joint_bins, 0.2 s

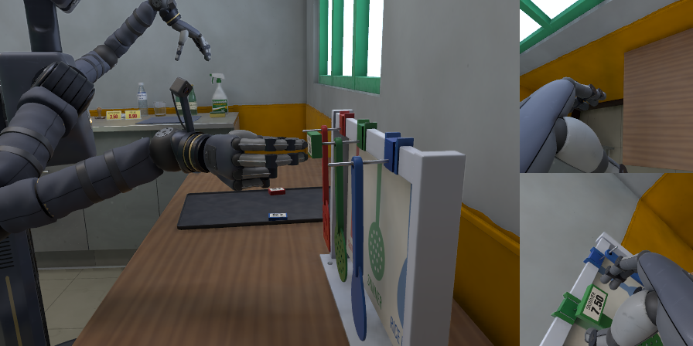R joints 139 136 -124 119 -15 -53 157, 348 -722 274, 90 -44 0, -44 -90 2, 60, tips 15 9 124, 24 84 125, 7 84 125, -10 41 62, -22 40 57. L joints 120 57 -77 94 87 -97 37, 528 308 438, 0 0 -100, -100 0 0, 96, tips 15 12 123, 21 -106 124, 4 -106 125, -13 -107 122, -28 -104 102. Torso joints 646. Base. Camera 59 -1209 377, 42 87 -24, 90 -44 -3

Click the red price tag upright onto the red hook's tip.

108 135 138 145 140 135 115 160 128 128 128 128 128 128 128 128 128 128 128 130 128 128 129 128 128 128 128 128 128 128 255 128 128 128 128 128 128 128 128 128 128 128 128 128 128 128 128 128 128 128
